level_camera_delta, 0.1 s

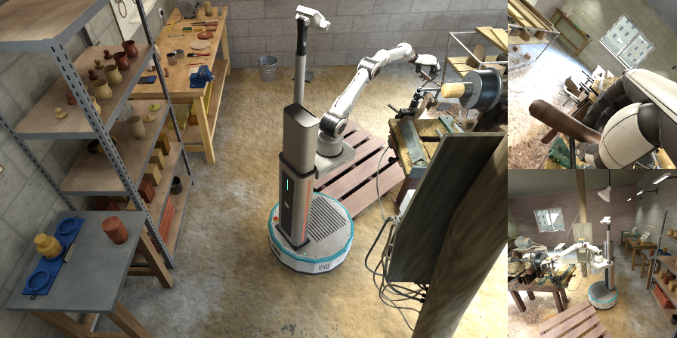R 1086 1115 1854, 39 92 -6, 92 -38 9, 26, tips 21 38 176, 30 86 178, 5 86 177, -18 82 172, -39 84 155. Base. Camera 1387, -4 72 69, 100 5 0

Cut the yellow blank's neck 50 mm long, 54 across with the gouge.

R501500496500501500485t496527492i499486495m500491496r501495498 B500500500
